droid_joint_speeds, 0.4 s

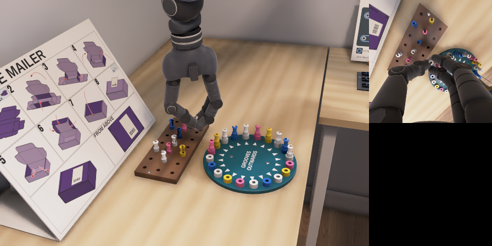R joints 137 24 -127 102 -72 39 -52, 738 -146 87, -3 -7 -100, -86 -51 6, 0, tips 0 -10 175, 15 11 178, -15 6 176. Torso joints 312. Base. Camera 477 541 538, 33 -78 -53, -93 -36 -5

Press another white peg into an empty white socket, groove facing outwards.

[-0.03, -0.01, 0.11, 0.05, -0.02, 0.08, 1.56, 1.00, 0.000, 0.000, 0.000, 0.000, 0.000, 0.000, 0.000, 0.000, 0.000, -0.001, 0.000, 0.000, 0.000]
